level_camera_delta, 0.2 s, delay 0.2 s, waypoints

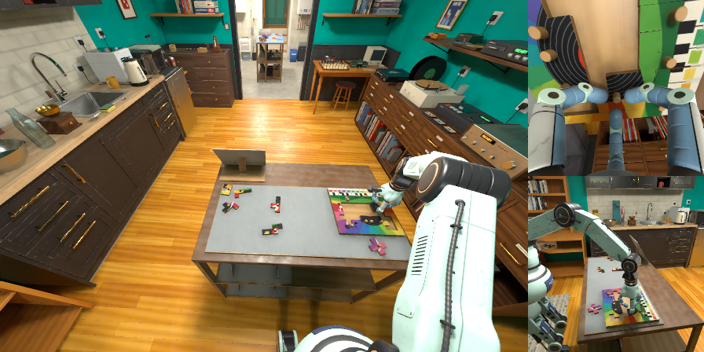R 556 708 483, 2 100 2, 62 -3 78, 25, tips 0 -21 133, 18 10 132, -18 10 133. Base. Camera 1563, 0 72 70, 100 0 0

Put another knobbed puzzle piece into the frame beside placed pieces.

R389482505499522501501t500500499i500500500m500500499 B500500500
